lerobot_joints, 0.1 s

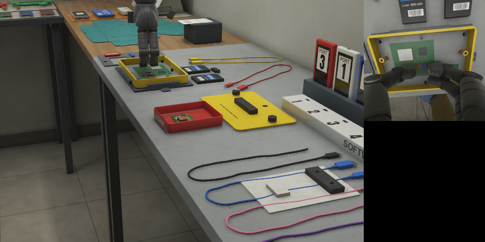R joints -18 134 6 124 -52 25 -74, 577 -490 890, -1 0 -100, -81 -59 0, 25, tips 0 -29 159, 15 19 160, -15 18 160. Torso joints 499. Base. Camera -636 -1196 1278, 83 41 -37, 44 -90 -1
{"j1.pos": -17.9, "j2.pos": 133.7, "j3.pos": 6.2, "j4.pos": 123.9, "j5.pos": -52.4, "j6.pos": 24.7, "j7.pos": -74.2, "grip.pos": 17, "thumb_x.pos": 0.0, "thumb_y.pos": -29.1, "thumb_z.pos": 158.7, "index_x.pos": 15.2, "index_y.pos": 18.8, "index_z.pos": 160.2, "middle_x.pos": -15.2, "middle_y.pos": 18.5, "middle_z.pos": 160.5, "t1.pos": 498.7, "forward.pos": 0.0, "left.pos": 0.0, "turn_left.pos": 0.0}

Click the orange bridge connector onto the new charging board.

{"j1.pos": -18.4, "j2.pos": 133.8, "j3.pos": 6.3, "j4.pos": 123.6, "j5.pos": -52.2, "j6.pos": 24.8, "j7.pos": -74.3, "grip.pos": 13, "thumb_x.pos": 0.0, "thumb_y.pos": -23.1, "thumb_z.pos": 158.6, "index_x.pos": 15.2, "index_y.pos": 17.4, "index_z.pos": 160.2, "middle_x.pos": -15.2, "middle_y.pos": 17.4, "middle_z.pos": 160.5, "t1.pos": 498.7, "forward.pos": -0.1, "left.pos": 0.0, "turn_left.pos": 0.0}
